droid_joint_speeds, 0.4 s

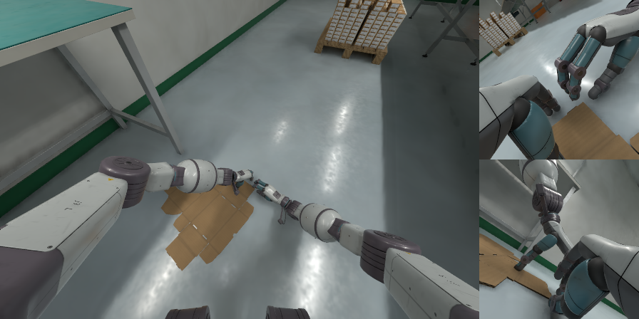R joints 73 28 -79 46 32 54 14, 751 -109 37, 53 58 -62, 40 47 79, 31, tips 21 32 153, 30 84 155, 6 84 155. L joints 102 17 -114 60 23 -8 54, 796 -33 21, 4 -4 -100, -64 76 -6, 109, tips 18 17 150, 27 -111 158, 5 -112 158. Torso joints 39. Base. Head 0 55. Camera 333 0 949, 57 0 -82, 0 -100 0

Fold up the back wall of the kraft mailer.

[0.01, -0.03, 0.00, -0.05, -0.01, 0.01, 0.01, 0.73, 0.000, 0.000, 0.000, 0.000, 0.000, 0.000, 0.000, 0.000, 0.000, 0.00, 0.00, 0.00, -0.01, 0.00, 0.01, 0.00, 0.21, -0.002, 0.000, -0.001, 0.000, 0.000, 0.000, -0.001, 0.005, 0.004, 0.000, 0.000, 0.000, 0.000, 0.00, 0.00]
